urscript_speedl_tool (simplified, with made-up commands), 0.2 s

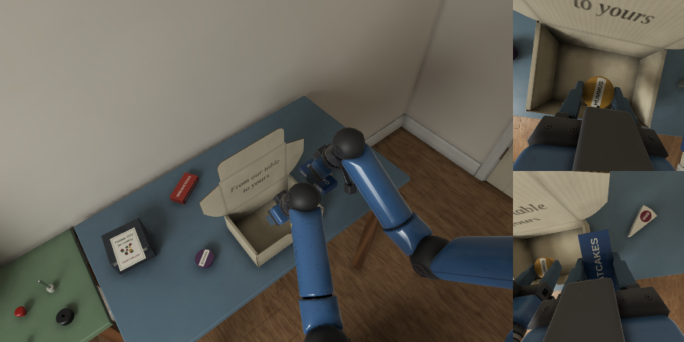R 113 836 619, -22 93 31, 81 0 59, 51. L -4 900 532, -26 90 35, 81 0 58, 54. Base. Camera 1000, -6 79 61, 100 8 0

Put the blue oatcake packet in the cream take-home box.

right: speedl(in_tool([0.000, 0.000, 0.000, 0.00, 0.00, 0.00]), a=5)
right: rq_move(130)
left: speedl(in_tool([-0.072, -0.001, 0.144, -0.01, 0.00, 0.02]), a=5)
left: rq_move(119)
set_base([0.000, 0.000, 0.00])
